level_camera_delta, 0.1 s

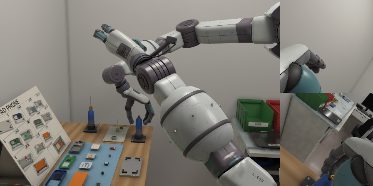R 3 532 1450, 0 100 1, 100 0 5, 43, tips 22 26 153, 34 89 155, 9 90 155. L -52 115 1068, -1 0 100, 90 43 1, 119, tips 21 14 152, 30 -130 154, 6 -130 154. Base. Camera 630, 0 27 96, 100 -2 0

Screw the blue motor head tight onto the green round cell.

R500499500500500500491t500506500i500494500m500495500 L500500500 B500500500
